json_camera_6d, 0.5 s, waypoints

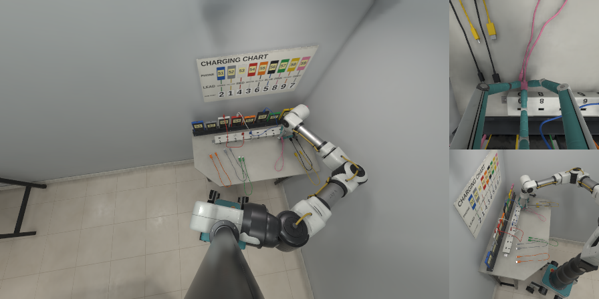R 392 -84 1147, 0 36 93, -93 -33 13, 14, tips 0 -14 199, 13 7 199, -10 6 198. Base. Camera 1081, -1 -36 -93
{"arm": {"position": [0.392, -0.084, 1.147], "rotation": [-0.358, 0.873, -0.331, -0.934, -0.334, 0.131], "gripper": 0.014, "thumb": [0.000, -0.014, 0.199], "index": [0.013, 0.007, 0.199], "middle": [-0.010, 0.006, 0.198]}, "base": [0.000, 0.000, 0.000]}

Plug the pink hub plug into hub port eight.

{"arm": {"position": [0.388, -0.103, 1.144], "rotation": [-0.368, 0.882, -0.296, -0.930, -0.351, 0.110], "gripper": 0.001, "thumb": [0.000, -0.009, 0.197], "index": [0.009, 0.002, 0.197], "middle": [-0.012, 0.007, 0.199]}, "base": [0.000, 0.000, 0.000]}
